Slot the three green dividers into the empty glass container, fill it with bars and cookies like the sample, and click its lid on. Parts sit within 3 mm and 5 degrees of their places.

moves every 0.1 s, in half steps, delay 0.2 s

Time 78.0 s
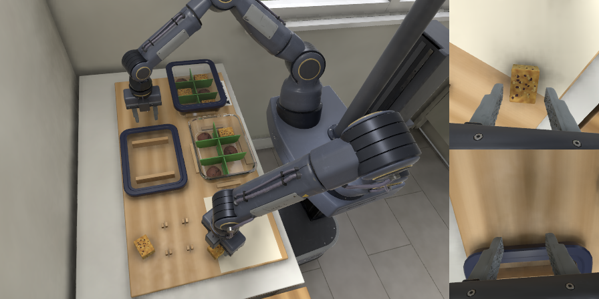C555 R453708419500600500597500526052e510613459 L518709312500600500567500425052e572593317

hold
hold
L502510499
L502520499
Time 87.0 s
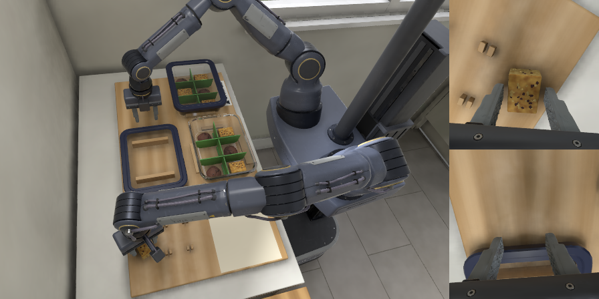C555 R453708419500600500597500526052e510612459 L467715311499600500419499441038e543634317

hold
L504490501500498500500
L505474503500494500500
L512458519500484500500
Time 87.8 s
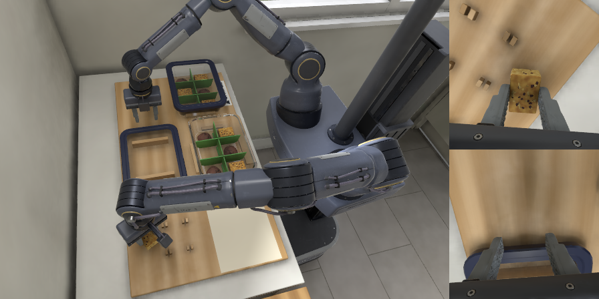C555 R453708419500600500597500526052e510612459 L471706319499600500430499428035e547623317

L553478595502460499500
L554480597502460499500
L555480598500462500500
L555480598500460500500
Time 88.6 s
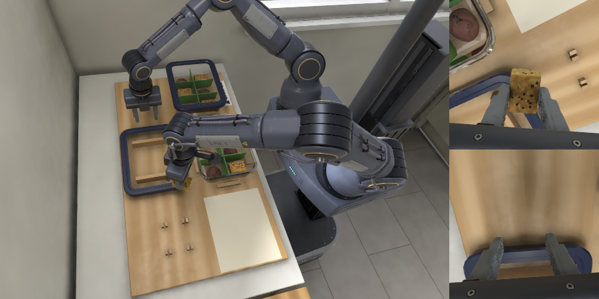C555 R453708419500600500597500526052e510613459 L491698356499600500475500403035e555602330

L554480597500460500500
L552484595500462500500
L550490591502462499500
L543502575502468499500
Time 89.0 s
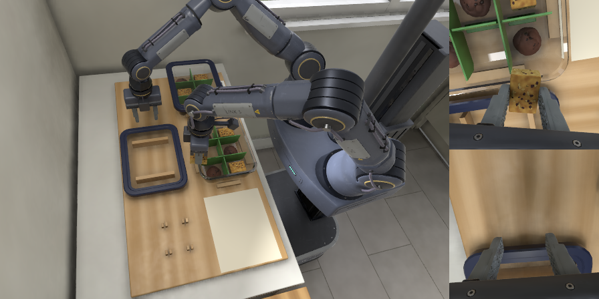C555 R453708419500600500597500526052e510613459 L501694376499600500503500400035e559595341

L529514550500476500500
L516518525500486500500
hold
L502502501502498499500
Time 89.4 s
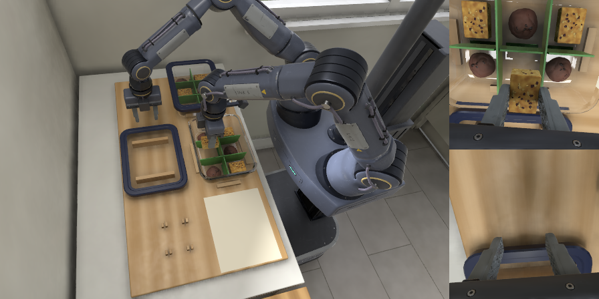C555 R453708419500600500597500526052e510613459 L508695390500600500524500403035e561592351

hold
hold
L502514499
L502530499
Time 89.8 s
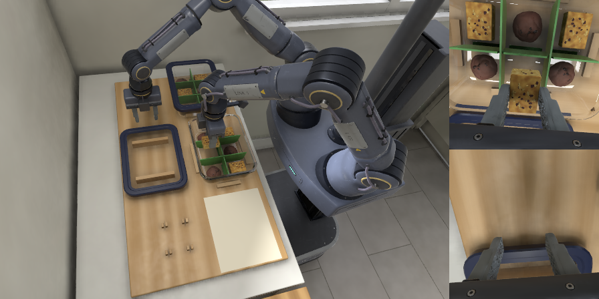C555 R453708419500600500597500526052e510613459 L509696390500600500525500403035e561592352

L502546499
L502550499
L504552499
L504548499
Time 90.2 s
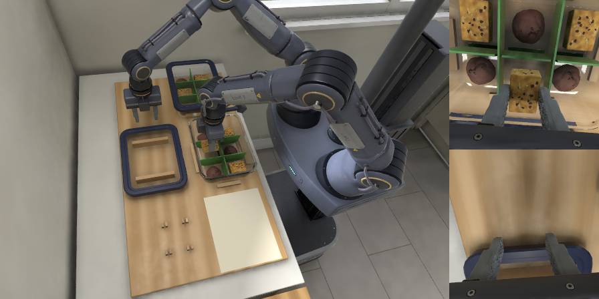C555 R453708419500600500597500526052e510613459 L509703391500600500525500403035e558595354

L502538499
L502530499500500500506
L501516498
hold
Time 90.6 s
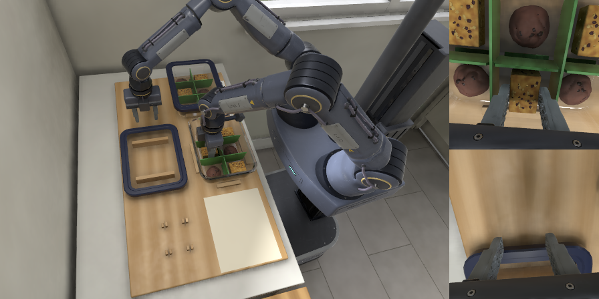C555 R453708419500600500597500526052e510613459 L509713391500600500525500403035e554599356

hold
hold
hold
hold
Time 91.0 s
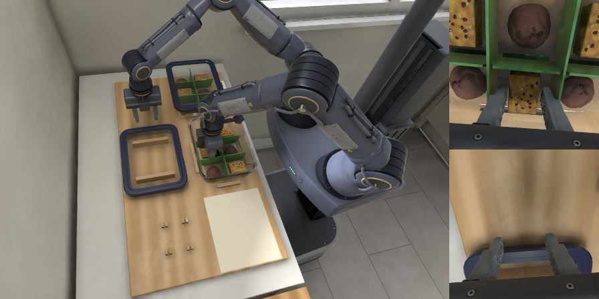C555 R453708419500600500597500526052e510613459 L509714391500600500525500403041e553600356

hold
L502480499
L502460499e512484486
L502442499501508502500e519478480
L504438499500518500500
L501432498500530500500
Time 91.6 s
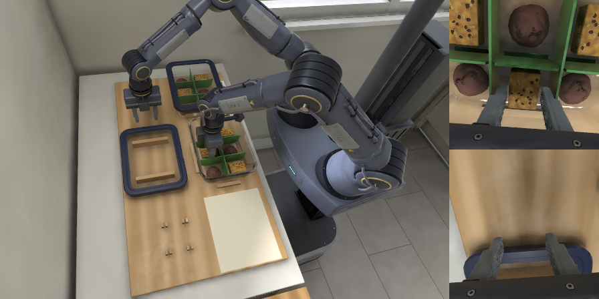C555 R453708419500600500597500526052e510613459 L509710391500600500525500403041e555598355

L498428494500536500500
L491432484500540500500
L482440476500540500511
L472456462500542500500
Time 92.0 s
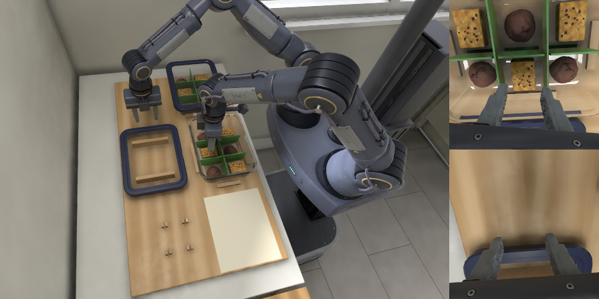C555 R453708419500600500597500526052e510613459 L508697390500600500507500400041e559594350

L463474455498540501500
L459492448498540501500
L459506446500540500500
L459514446500540500500
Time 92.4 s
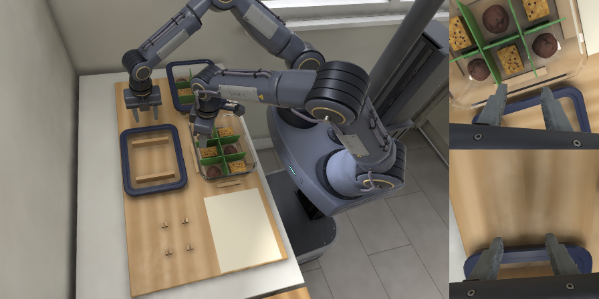C555 R453708419500600500597500526052e510613459 L502688382500600500475500403046e559594342

L459516448500540500500
L459516448500542500500
L459516446500542500500
L459516448501540502500
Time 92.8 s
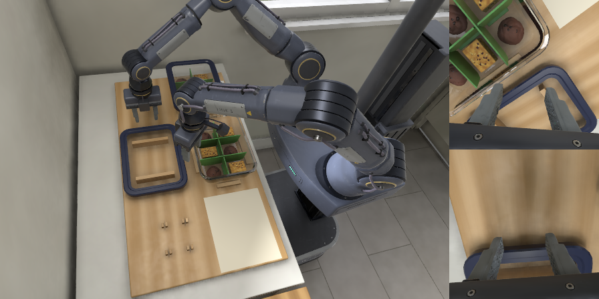C555 R453708419500600500597500526052e510613459 L494690373500600500452500412052e556599337

L460518449501540502500
L459518448499540502500
L459520448498540501500
L459524448500540500500
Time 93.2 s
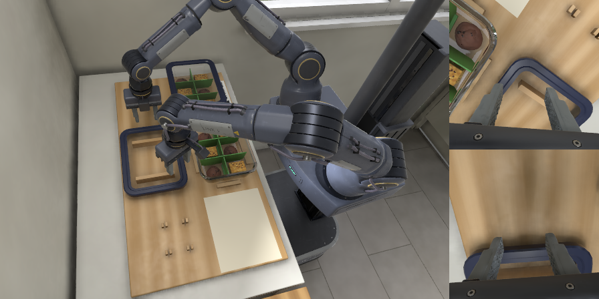C555 R453708419500600500597500526052e510613459 L485694362500600500428500430052e552606332

L462530451500542500500
L468538457501540502500
L474544468501538502500
L485540479500530500500
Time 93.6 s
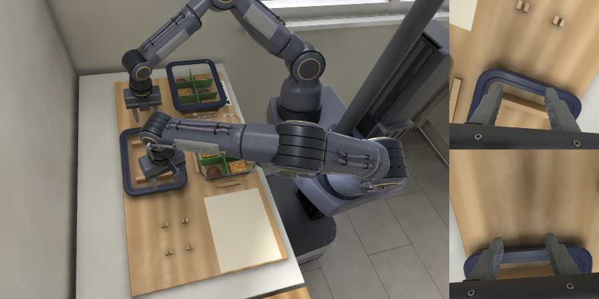C555 R453708419500600500597500526052e510613459 L476699351500600500412500453052e547614328

L495530489498520501500
L499514498
L502504499
hold
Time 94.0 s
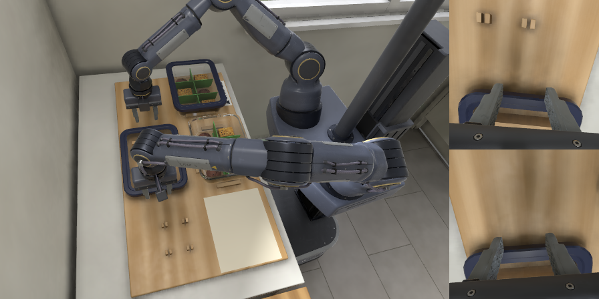C555 R453708419500600500597500526052e510612459 L472708347500600500403500474052e543622326

hold
R503510497 L501510502
R503524495 L501524504
R504532493 L500534506500502500500
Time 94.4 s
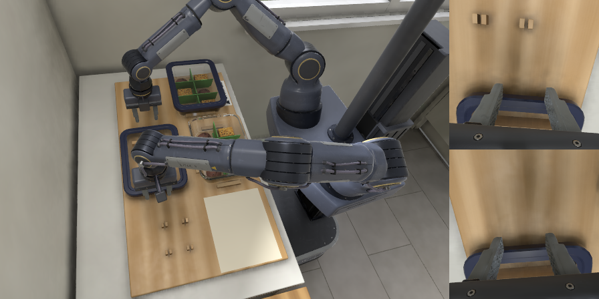C555 R453709419500600500597500526052e510613459 L472708347500600500403500474052e543622326

R504530493e487522498 L500532506
R507518488 L499520511
R508508485 L498508515
R505500488
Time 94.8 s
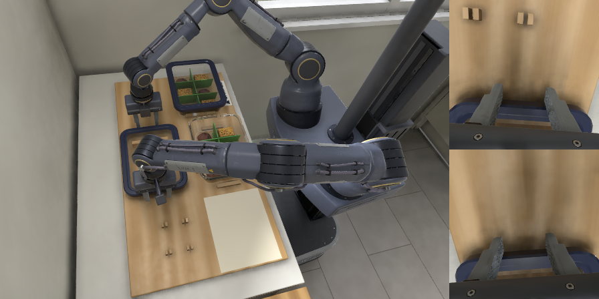C555 R454714417500600500597500526052e508615458 L472714348500600500403500475052e542625327

hold
R503498491498500501500 L500498508502500501500
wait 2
R503496491 L500494508
R507482489 L503482511
R513464488 L508462514
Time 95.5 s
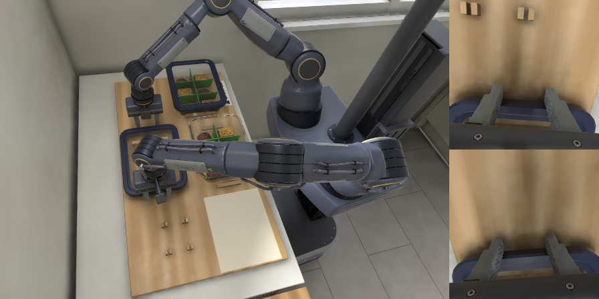C555 R454715416500600501597500525052e508616457 L471715349500600499403500475052e541626328

R522438489 L515438516
R533424490 L525424520
R552428493 L547430524
R576452496 L569452527
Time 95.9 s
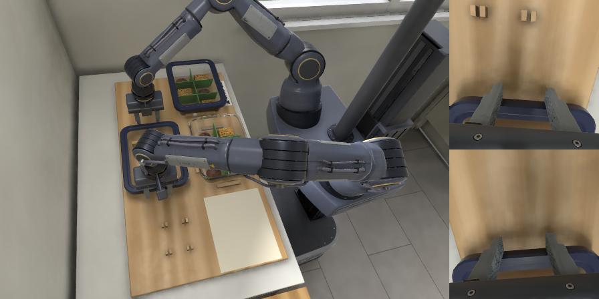C555 R456707417500600501597500525052e512609459 L473707349500600498403500475052e544619328

R594476501 L589474532
R603490502 L596490534
R607498503 L602498534
R608500505 L602500534
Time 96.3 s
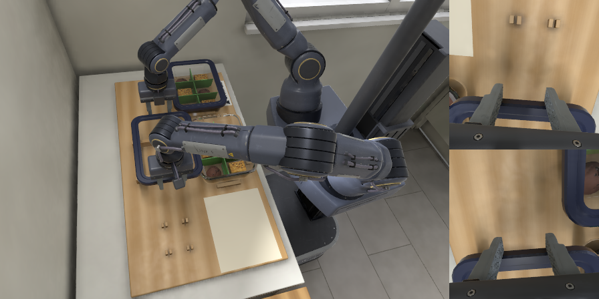C555 R470699420499600501597500525052e522598464 L487699352500600498403499475052e554606324

R606502504 L600500535
R606502506 L600500533
R604500504 L598500533
R597500504 L591500531
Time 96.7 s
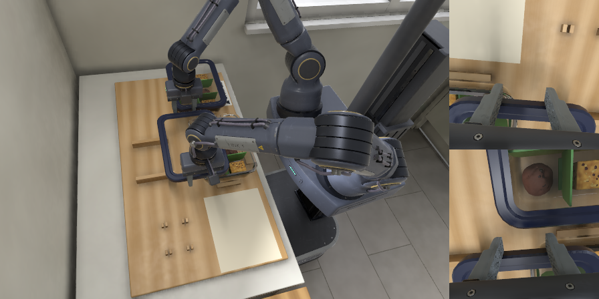C555 R488700423499600501597500525052e530592467 L505700355500600498403499475052e562598322

R578500502 L573500528
R556500498 L551498524
R531498493 L527498519
L509498516504500501500
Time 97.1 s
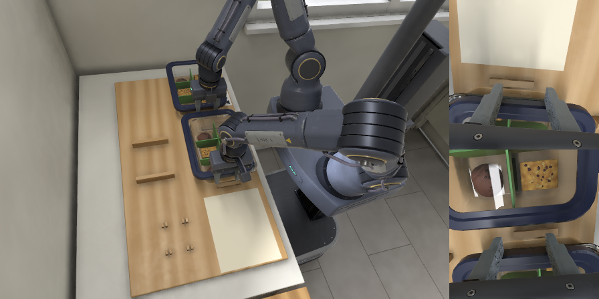C555 R506700426499600501597500525052e540586469 L523701359500600498403499475052e570591322

hold
R504498486
hold
R505504482 L498502520
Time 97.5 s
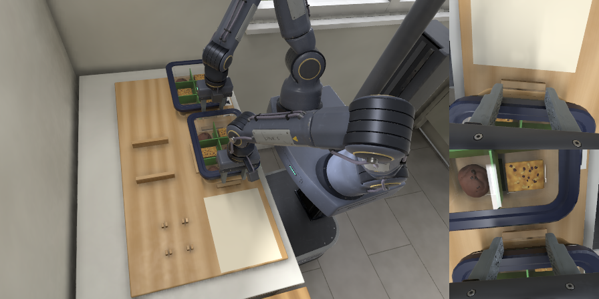C555 R509701427500600502597500525052e542585469 L527701359500600498403500475052e572590323

R506510477 L494508523
R507512475 L493512527
R507512473 L494510529505500503500
R506512471494498500500 L495508531
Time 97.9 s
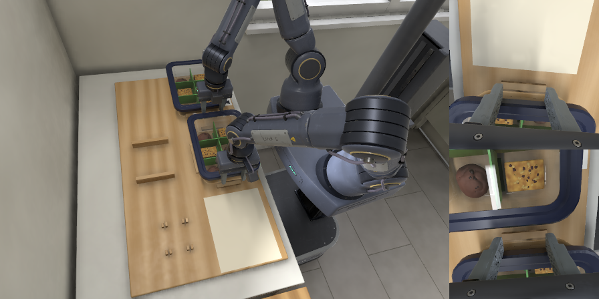C555 R509703427500600503597499525052e540586468 L527703359501600497403500475052e570591323

R506510471 L495506531
R506510471 L493510531
R506514471 L493512531
L492514530
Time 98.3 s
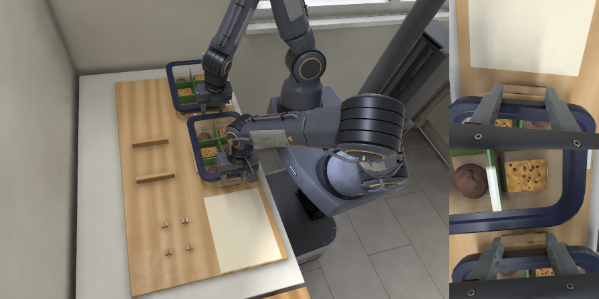C555 R509704427499600503597500526052e538586467 L527704359501600496403500474052e569591324

hold
hold
hold
R507512473 L494510529
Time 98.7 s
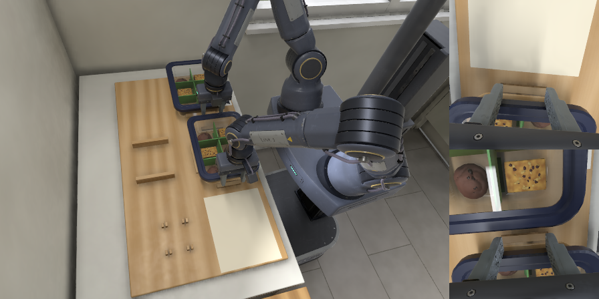C555 R509704427500600503597499526052e538587467 L527705359501600497403500474052e568592324

R506508477 L495506525
R503504482 L496502520
R504500484 L497496518
R502496487 L496492516
hold
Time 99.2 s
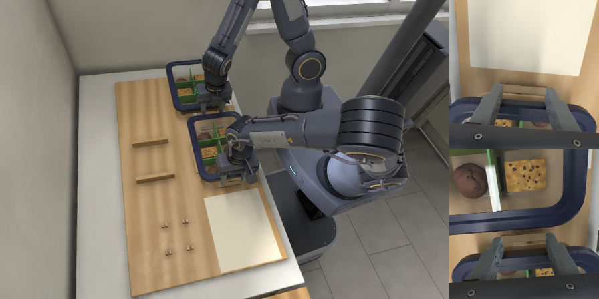C555 R509704427500600502597499526052e538587468 L527705359501600498403500474052e569592323

hold
R504494486
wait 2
R503496495 L502494506
R501494504496500501540 L503492497505500503540
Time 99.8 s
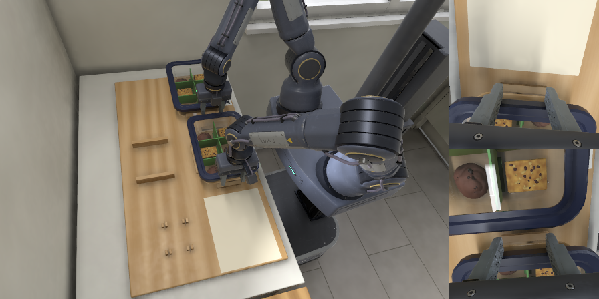C555 R509704427500600502597499526052e538586468 L527705359501600498403500474052e569591323

R500482506496500501540 L505480494505500503540
R500466506498500501540 L504466493502500501540
R499442504500500500540 L503444495500500500540
R500424506500500500540 L503424495500500500540
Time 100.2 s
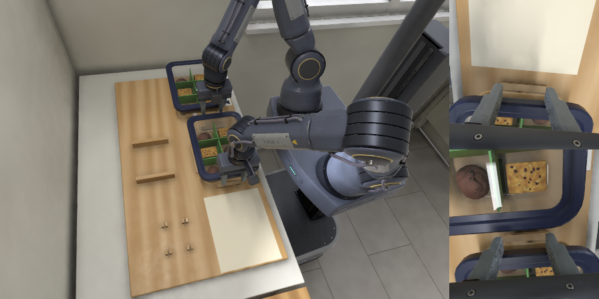C555 R509702428500600500597500526053e540586469 L527702359500600500403500474052e571590322

R498410509500500500536 L505410490500500500540
R499404511 L507404488500500500527
R499408511 L505408488
R499416511 L503416491
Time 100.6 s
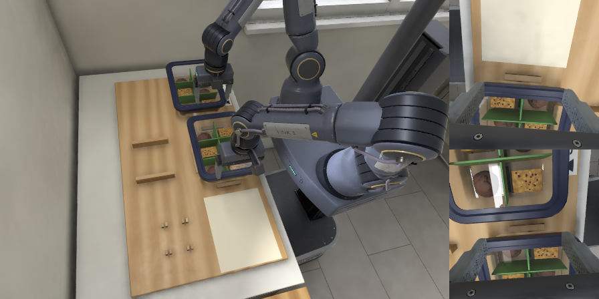C555 R508684429500600500597500526092e556579472 L528684357500600500403500474110e584584320

R500436508 L503436491
R500456506 L504456493
R501478502 L503478497
hold
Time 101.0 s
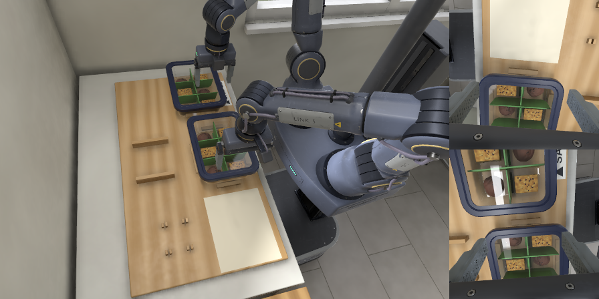C555 R508671431500600500597500526095e564577472 L528671355500600500403500474110e591581320

hold
R502500501
L502500499
hold
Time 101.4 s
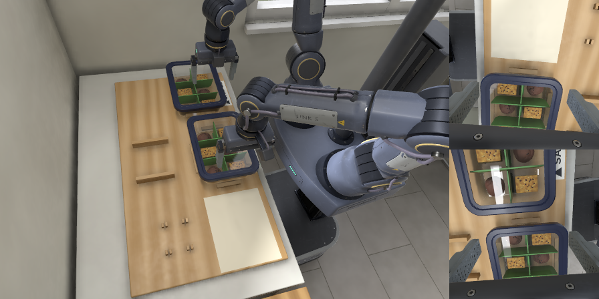C555 R508669431500600500597500526110e566577472 L528669355500600500403500474110e592581320

hold
hold
hold
hold
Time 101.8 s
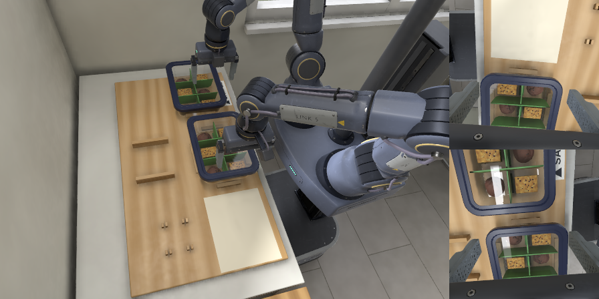C555 R508669431500600500597500526110e566577472 L528669355500600500403500474110e592581320

hold
hold
hold
hold
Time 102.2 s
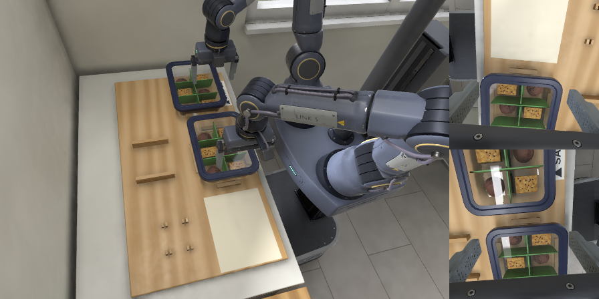C555 R508669431500600500597500526110e566577472 L528669355500600500403500474110e592581320

done
